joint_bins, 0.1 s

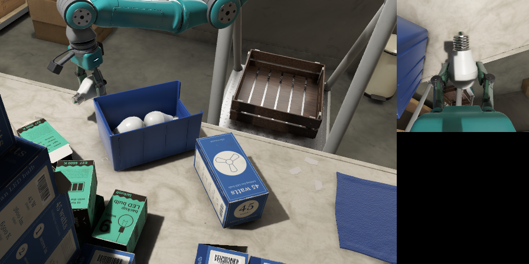R joints 44 50 54 -2 -107 -24, 836 -520 81, -7 2 -100, -34 -94 0, 56. Camera 1585 -59 713, -73 -15 -67, -27 96 8

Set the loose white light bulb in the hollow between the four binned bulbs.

127 127 137 127 124 114 118
